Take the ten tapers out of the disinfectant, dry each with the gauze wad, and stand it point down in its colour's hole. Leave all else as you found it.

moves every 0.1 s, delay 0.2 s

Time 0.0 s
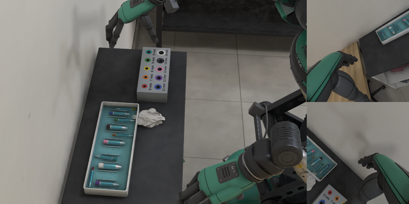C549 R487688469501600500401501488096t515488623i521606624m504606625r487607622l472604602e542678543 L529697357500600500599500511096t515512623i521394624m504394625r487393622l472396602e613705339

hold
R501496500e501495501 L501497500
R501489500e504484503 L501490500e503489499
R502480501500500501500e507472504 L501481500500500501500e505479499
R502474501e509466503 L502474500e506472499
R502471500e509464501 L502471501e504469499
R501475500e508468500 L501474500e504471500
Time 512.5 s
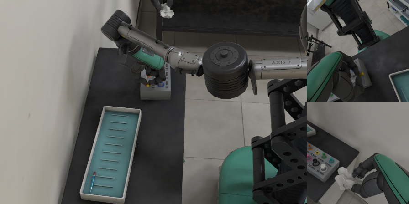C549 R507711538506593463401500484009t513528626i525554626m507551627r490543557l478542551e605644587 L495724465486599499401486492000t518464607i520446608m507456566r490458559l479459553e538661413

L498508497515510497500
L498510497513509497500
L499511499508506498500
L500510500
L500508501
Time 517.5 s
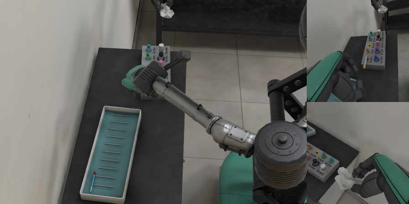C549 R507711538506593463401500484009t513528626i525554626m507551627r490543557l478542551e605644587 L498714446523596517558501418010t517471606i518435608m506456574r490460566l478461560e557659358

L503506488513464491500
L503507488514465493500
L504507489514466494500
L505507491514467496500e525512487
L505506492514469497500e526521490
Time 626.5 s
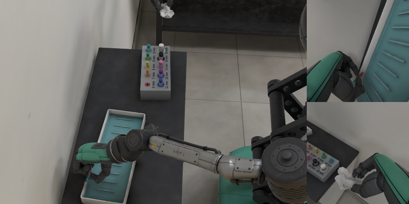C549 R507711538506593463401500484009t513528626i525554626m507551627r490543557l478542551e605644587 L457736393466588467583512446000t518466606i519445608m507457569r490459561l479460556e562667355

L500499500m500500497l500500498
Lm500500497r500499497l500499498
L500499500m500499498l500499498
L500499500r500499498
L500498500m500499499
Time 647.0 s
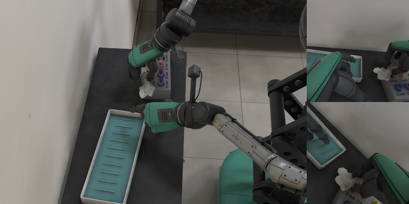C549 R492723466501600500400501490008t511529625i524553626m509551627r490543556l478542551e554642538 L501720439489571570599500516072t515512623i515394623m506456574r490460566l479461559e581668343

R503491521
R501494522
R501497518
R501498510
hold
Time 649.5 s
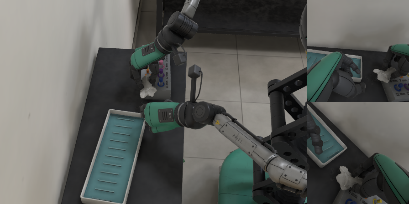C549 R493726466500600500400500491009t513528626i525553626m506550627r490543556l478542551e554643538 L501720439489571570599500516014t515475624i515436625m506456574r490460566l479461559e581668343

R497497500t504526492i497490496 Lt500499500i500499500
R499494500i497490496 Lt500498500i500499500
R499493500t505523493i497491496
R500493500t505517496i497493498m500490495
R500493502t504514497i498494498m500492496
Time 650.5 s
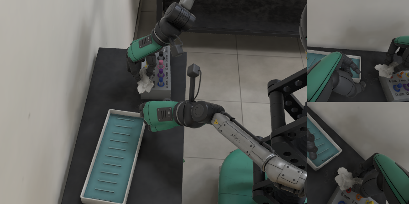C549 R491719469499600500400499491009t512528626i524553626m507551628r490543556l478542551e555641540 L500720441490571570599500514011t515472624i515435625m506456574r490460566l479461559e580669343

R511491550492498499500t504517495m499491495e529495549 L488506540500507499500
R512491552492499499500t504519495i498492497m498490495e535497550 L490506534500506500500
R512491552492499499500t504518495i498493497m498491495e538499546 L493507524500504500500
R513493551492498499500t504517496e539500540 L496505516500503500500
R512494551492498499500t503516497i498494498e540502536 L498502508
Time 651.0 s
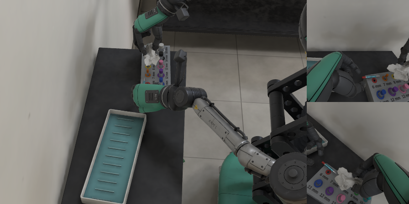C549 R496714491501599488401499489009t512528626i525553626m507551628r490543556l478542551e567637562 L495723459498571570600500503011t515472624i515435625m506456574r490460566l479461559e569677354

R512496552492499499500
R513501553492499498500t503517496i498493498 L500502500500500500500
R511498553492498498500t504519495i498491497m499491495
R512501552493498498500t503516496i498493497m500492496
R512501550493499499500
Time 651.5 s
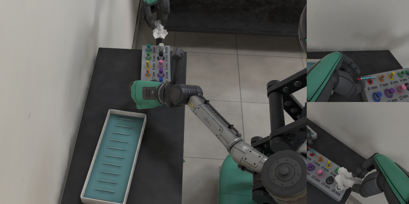C549 R502712517503596473401499487009t512528626i525554627m506551627r490543556l478542551e589639580 L494724462500571571600500501011t515472624i515435625m506456574r490460566l479461559e566680357

R510500541494499499500
R507500529496499499500e516504505
R503500515
R501500505
hold
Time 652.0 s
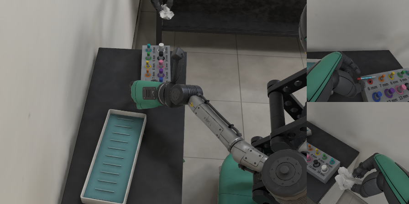C549 R507711537505593463401499485009t512528626i524554626m508551627r490543556l478542551e605644587 L494724462500571571600500501011t515472624i515435625m506456574r490460566l479461559e566679357

hold
R496500485502500500500 L504494489500498500500
R492500469505500501500 L509489477500496500500
R488499455507501501500t503517496i498493498 L515487462500493500500
R487498448508501501500t503516496 L518488455500492500500
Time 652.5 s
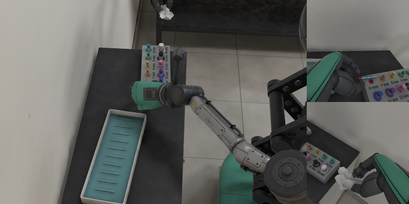C549 R506712534506593465401500485009t512528626i524554626m508551627r490543556l478542551e604644587 L495723459498571570600500503011t515472624i515435625m506456574r490460566l479461559e567678356

R487499445508501501500e459484479 L517492458500492500500
R486499446508502502500 L513496468500494500500
R485500448508502501500 L507499483500497500500
R486501449508502501500
R487503452507501501500
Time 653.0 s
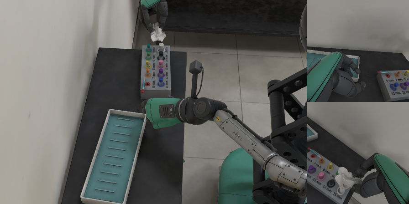C549 R499712509503598479401500487009t512528626i524554626m508551627r490543556l478542551e585637577 L502719440489571570599500515011t515472624i515435625m506456574r490460566l479461559e580669343

R489504456506501501500
R491506459506501501500e471498465
R491506460506501501500e473499463
R491506460505501501500e475501461
R491507460505501501500
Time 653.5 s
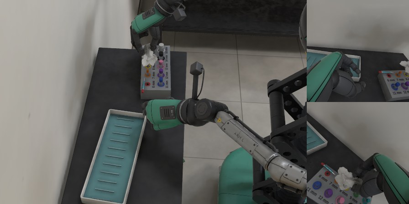C549 R493714486502600491401500489009t512528626i524554626m508551627r490543556l478542551e566636560 L502719440489571570599500515011t515472624i515435625m506456574r490460566l479461559e581668343

R492508464505501501500
R494511469504501501500
R496513479
R499514488
R500513496500500500500
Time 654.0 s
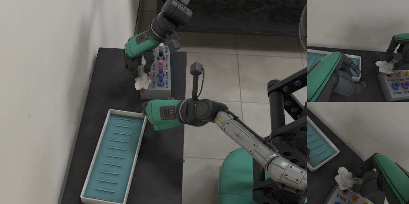C549 R489719468500600499400500490009t512528626i524554626m508551627r490543556l478542551e556638540 L502719440489571570599500515011t515472624i515435625m506456574r490460566l479461559e581668343

R500510499
R500507500
R501507500
R503506500
R504504500t503517496
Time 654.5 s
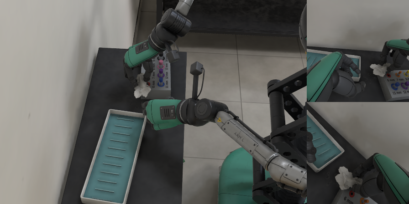C549 R489724466500600500400500490009t512528626i524554626m508551627r490543556l478542551e554641536 L502719440489571570599500515011t515472624i515435625m506456574r490460566l479461559e581668343

R506503500t504519495i498492497m497490495 L500500500
R508502500t504520494i498491496
R509501500t504522494i498490496m498489494
R509501501t504523493i497489496m499488493
R508501501t504525492m499487493
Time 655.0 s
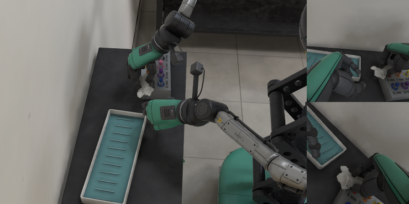C549 R492726466500600499400500490008t513529625i525554626m506551627r490543556l478542551e554642537 L502719440489571570599500515011t515472624i515435625m506456574r490460566l479461559e581668343

R508501500
R508501500i497489496
R509500500t504522493i497490496m501489494
R509500500t504516496i498493497m502491496
R508500499t503513497i498494498m502492496r500499502l501499502
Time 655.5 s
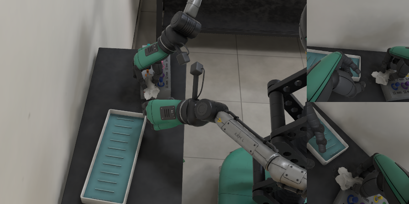C549 R496726466500600499400500491007t512530625i525553626m504550627r490543556l478542551e555641538 L502719440489571570599500515011t515472624i515435625m506456574r490460566l479461559e581668343

R508501499t503514497r500499503l501499503
R506501499r500499503
R504501500r500499502l500500502
Rr500500502
hold
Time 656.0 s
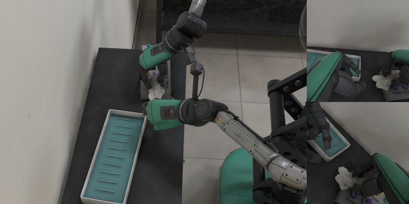C549 R499726465500600500400500491010t513528626i524555627m507551628r490542559l479540554e555641540 L502719440489571570599500515011t515472624i515435625m506456574r490460566l479461559e581668343

Rr500500501
Rl501500501
R501499500
R500497500
R500494500
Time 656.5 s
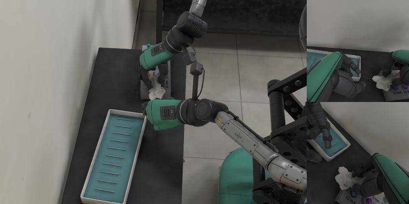C549 R500726466500600500400500491010t513528626i524555627m507551628r490541561l479540555e555641540 L502719440489571570599500515011t515472624i515435625m506456574r490460566l479461559e581668343

R499492500
R499489500t503516496r500500498l500500498
R499487502r500500497
R498486507l500500498
R497487514501501500500r500501498l500501498
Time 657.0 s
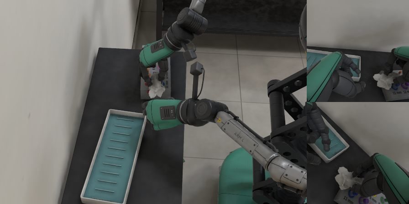C549 R499722466500600500400500490010t513528626i524554627m507551628r490541560l479540554e555639540 L502719440489571570599500515011t515472624i515435625m506456574r490460566l479461559e581668343

R496490520
R496494524500500500500r499501499
R496497522
R497498518
R498499510
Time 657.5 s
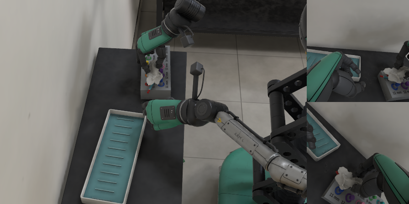C549 R498717474500600500400500491010t513528626i524554627m507551628r490542557l478541552e558636546 L502719440489571570599500515011t515472624i515435625m506456574r490460566l479461559e581668343

hold
hold
hold
hold
R500501493
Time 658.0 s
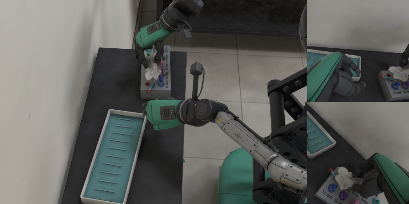C549 R497717478500600500400500491010t513528626i524554627m507551628r490542557l478541552e560635550 L502719440489571570599500515011t515472624i515435625m506456574r490460566l479461559e581668343

R498503485
R497505479
R497507478e491503480
R499510484
R500513492
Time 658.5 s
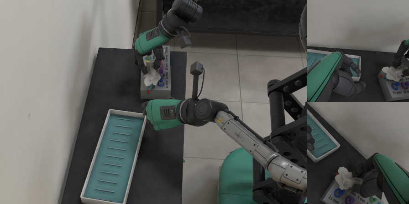C549 R496718472500600500400500491010t513528626i524554627m507551628r490542557l478541552e558637546 L502719440489571570599500515011t515472624i515435625m506456574r490460566l479461559e581668343

R501513498
R500510499
R500507500
R500506500
R500505500
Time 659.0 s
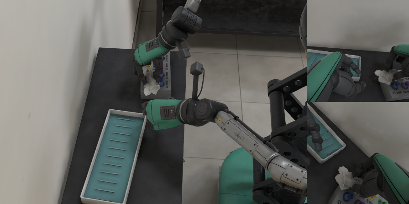C549 R496724468500600500400500491010t513528626i524554627m507551628r490542557l478541552e555639540 L502719440489571570599500515011t515472624i515435625m506456574r490460566l479461559e581668343

R501505500t503518495i498492497m499491495r500501499l500500499
Rt503520495i498491497m498490495
Rt504521494i498490496m498489494
Rt504523494i497489496m498488494r500500499
Rt504524493
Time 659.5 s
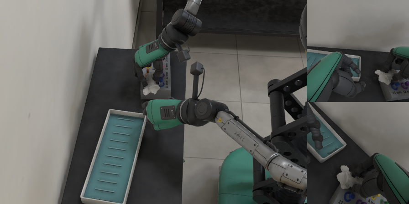C549 R496726468500600500400500491009t512529626i525554627m507551627r490543557l478542551e555641540 L502719440489571570599500515011t515472624i515435625m506456574r490460566l479461559e581668343

Rt504525492i496489496m498487493
R499502500
R497502500
R496502499
R496502499
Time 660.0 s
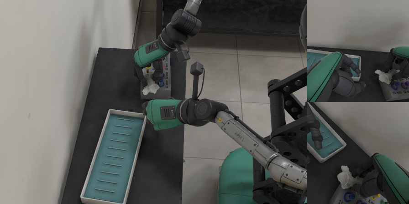C549 R496726468500600500400500491007t512530625i523554627m505551627r490543556l478541551e555641540 L502719440489571570599500515011t515472624i515435625m506456574r490460566l479461559e581668343

R496502499
R497502500
R498502500
Rt504523493m500487493
Rt504522493m500488493
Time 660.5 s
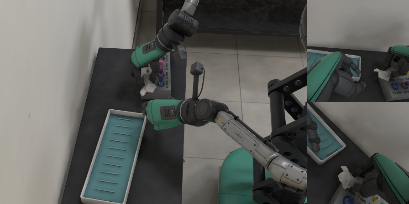C549 R494726468500600500400500491007t512530625i523554627m505551627r490543556l478541551e555641539 L502719440489571570599500515011t515472624i515435625m506456574r490460566l479461559e581668343

Rt505523493m500487493
hold
R499503500
R498503500i498488495
R497503500
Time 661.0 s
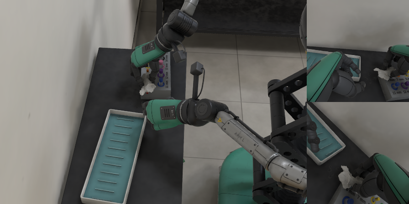C549 R493726468500600500400500491007t512530625i523554627m504551627r490543556l478541551e555641539 L502719440489571570599500515011t515472624i515435625m506456574r490460566l479461559e581668343

R496503500
R496504500
R497504501
R498504501
hold
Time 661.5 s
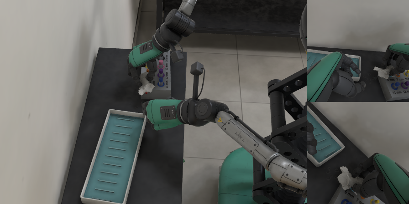C549 R492726468500600500400500491007t512530625i525553626m504551627r490543556l478541551e555641538 L502719440489571570599500515011t515472624i515435625m506456574r490460566l479461559e581668343

hold
hold
R500502500501500501500
R500499500
R501497500
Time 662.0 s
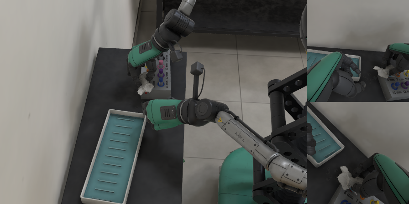C549 R491726468500600500400500491007t512530625i525553626m504551627r490543556l478541551e555642538 L502719440489571570599500515011t515472624i515435625m506456574r490460566l479461559e581668343

R503495501
R507495502t503519495i497492497m501490495
R510497502t503514497i498494498m502492496
R510501501
R507505500
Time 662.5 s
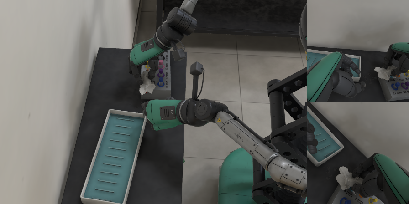C549 R493724469499600501400499491008t513529626i524553626m505551627r490543556l478541551e555640539 L502719440489571570599500515011t515472624i515435625m506456574r490460566l479461559e581668343

R503506500t503516496
R501506500
R501506500t503518495i498492497m498491495
R501507500t503520495i497491497m498490495
Rt503521494i497490496m498489494
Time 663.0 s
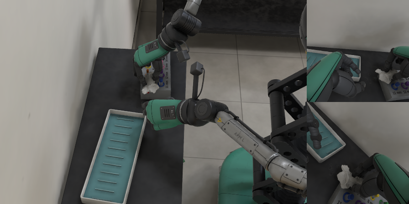C549 R495726469499600501400499491009t513528626i525554627m508551627r490543556l478541551e555641540 L502719440489571570599500515011t515472624i515435625m506456574r490460566l479461559e581668343

Rt503522493i497489496
Rt504524493i497488496m498488494
Rt504524492m498488493
Ri497488495
R499504500
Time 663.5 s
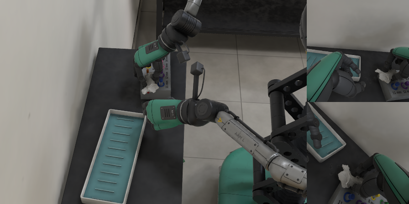C549 R495726469499600500400499491008t513530625i525554627m508551627r490543556l478541551e555641540 L502719440489571570599500515011t515472624i515435625m506456574r490460566l479461559e581668343

R497504500
R495504500t504524493
R495504500
R495504500i496490496
R494505500500500499500t504518495i497493497m497490495
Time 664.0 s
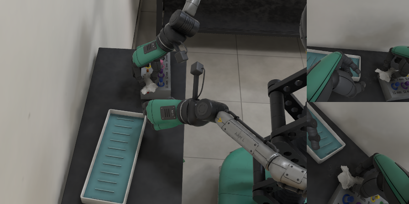C549 R494726469499600500400499491007t512530625i526553626m509551627r490543556l478541551e555641540 L502719440489571570599500515011t515472624i515435625m506456574r490460566l479461559e581668343

R493505501t505517496i497494498m497491496r500500501l501500501
R494505501t505514497i498495498m497492496r500499502l501499502
R495505501i498494498r500499503l501499503
Rr500499503
Rl500500502
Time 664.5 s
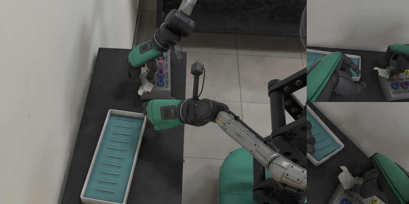C549 R491726469501600500400501491010t511528625i525554626m508551627r490542558l478541552e555642539 L502719440489571570599500515011t515472624i515435625m506456574r490460566l479461559e581668343

hold
Rr500500501
hold
R499503500
R499502500
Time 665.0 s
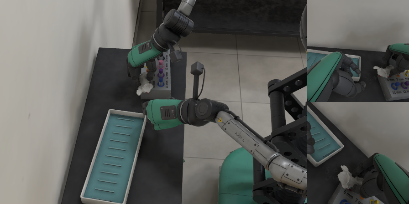C549 R491726469501600500400501491010t512527626i525554626m507551627r490542560l478541555e555642538 L502719440489571570599500515011t515472624i515435625m506456574r490460566l479461559e581668343

R499500500
R500498500
R500495500
R500492500t503517496
R500488500i498492497m498491496r500500498l501500499
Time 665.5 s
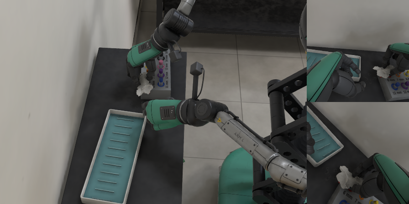C549 R491726469501600501400501491010t513528626i525554626m507551627r490542561l478541555e555642539 L502719440489571570599500515011t515472624i515435625m506456574r490460566l479461559e581668343

R501487502t503516496r500501497l501500498
R504486509l500501498
R507487516500499500500i498493498r500501498l500501498
R509490522
R509494522499500501500
